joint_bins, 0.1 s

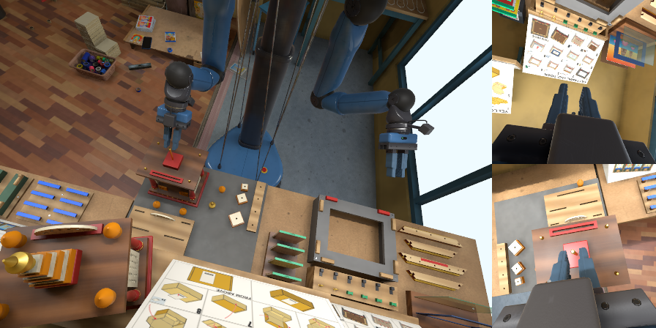R joints 7 2 133 3 -101 -4, 507 -254 1099, 57 -2 -82, -3 -100 0, 17. L joints 47 -1 140 27 -85 160, 451 458 1185, 84 22 -50, -25 97 0, 21. Torso joints 778. Base. Camera 887 -8 1822, -47 1 -89, -22 97 13

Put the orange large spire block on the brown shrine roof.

128 129 132 128 123 128 47 128 128 128 128 128 128 55 128 128 128 128
